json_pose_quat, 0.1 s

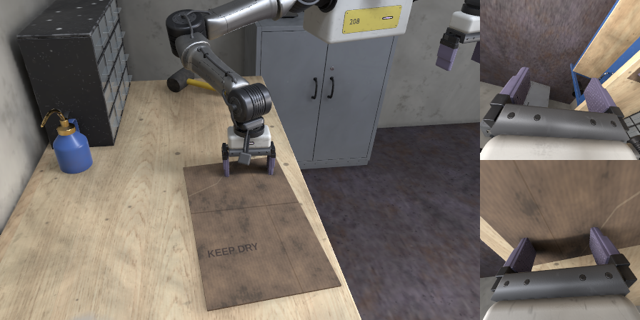R 423 -544 16, 0 0 -100, -27 -96 0, 94. L 504 -60 252, 0 0 -100, 0 -100 0, 94. Base. Camera 1137 -830 573, -77 29 -57, 34 94 0
{"right": {"position": [0.423, -0.544, 0.016], "rotation": [0.000, -0.991, 0.136, 0.000], "gripper": 0.094}, "left": {"position": [0.504, -0.060, 0.252], "rotation": [0.000, -1.000, 0.000, 0.000], "gripper": 0.094}, "base": [0.000, 0.000, 0.000]}

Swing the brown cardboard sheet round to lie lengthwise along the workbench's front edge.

{"right": {"position": [0.438, -0.527, 0.012], "rotation": [0.000, -0.984, 0.179, 0.000]}}
